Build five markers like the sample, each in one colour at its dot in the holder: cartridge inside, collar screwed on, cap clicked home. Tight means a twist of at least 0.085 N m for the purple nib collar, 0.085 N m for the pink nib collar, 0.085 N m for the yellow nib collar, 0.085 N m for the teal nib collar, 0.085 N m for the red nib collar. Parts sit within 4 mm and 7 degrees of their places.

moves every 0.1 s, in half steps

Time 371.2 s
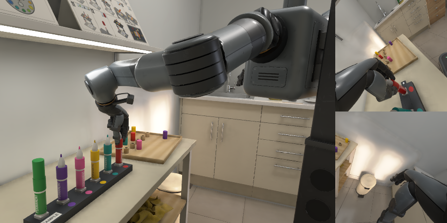C511 R613525575500600500430500572096t517487622i529606623m506607625r482607621e684436501 L463566442498600500478500402015t517469623i525437624m506437624r486458557e511504351

L498500500498530498500
L500500500498530500500
L500500500500524500500
L500500498500514500500
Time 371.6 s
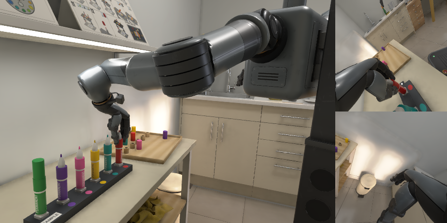C511 R613525575500600500430500572096t517487622i529606623m506607625r482607621e684436501 L462566442499600500459500409015t518469623i525437624m506438624r486458557e507505355

Lt502470487m500515493
L500500500
hold
L500500500500502500500
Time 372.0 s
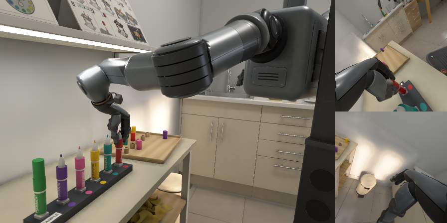C511 R613525575500600500430500572096t517487622i529606623m506607625r482607621e685436501 L462566442499600500457500410015t518469623i525437624m506438624r486458557e507505355

L500500500500508500500
L500500500500514500500
L500500500500516500500
L500500500500514500500t501470487
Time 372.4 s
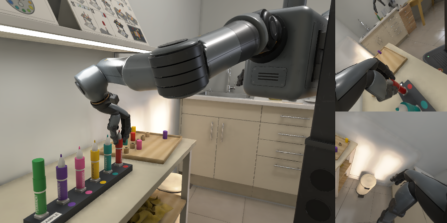C511 R613525575500600500430500572096t517487622i529606623m506607625r482607621e684436501 L462566442499600500448500414015t518469623i525437624m506438624r486458557e505506357

L500500500500508500500
L500500500500504500500
hold
hold
